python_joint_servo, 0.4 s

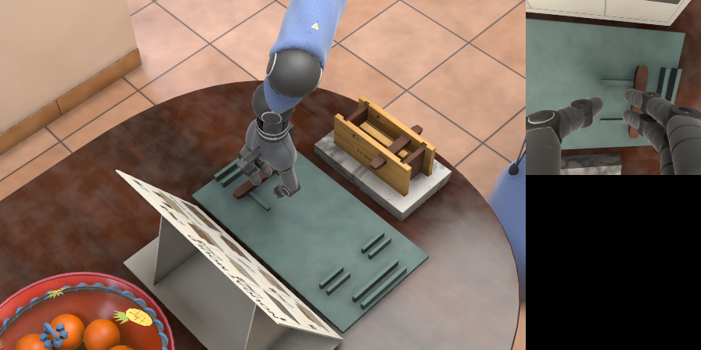R joints 100 4 -125 63 -69 19 -139, 948 -13 73, 3 -11 -99, 32 -94 11, 27, tips 0 -25 177, 15 24 178, -15 24 178. Torso joints 662. Camera 1318 983 1469, -21 -58 -79, -92 39 -5
arm.servo_j([1.747, 0.061, -2.176, 1.094, -1.197, 0.338, -2.425])
arm.gripper.move(0.027)
arm.move_thumb(0.000, -0.025, 0.177)
arm.move_index(0.015, 0.024, 0.178)
arm.move_middle(-0.015, 0.024, 0.178)
torso.move(0.662)

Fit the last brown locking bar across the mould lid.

arm.servo_j([1.716, 0.036, -2.230, 0.935, -1.176, 0.390, -2.535])
arm.move_index(0.015, 0.025, 0.178)
arm.move_middle(-0.015, 0.024, 0.179)
